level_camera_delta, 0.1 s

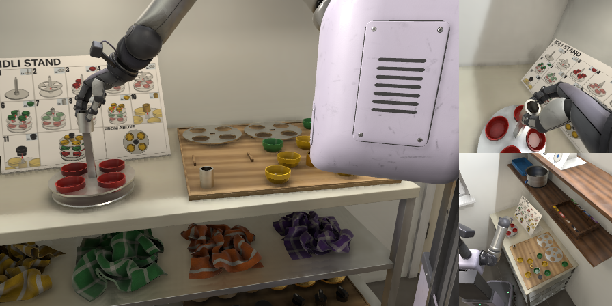R -302 207 775, -34 89 -32, -70 -1 72, 24, tips 13 24 104, 20 60 105, 5 61 105, -8 36 47. Base. Camera 384, 0 35 94, 100 0 0

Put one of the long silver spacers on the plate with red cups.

R500537500500500500485t502518494i499492498m501491497r500500500 B500500500
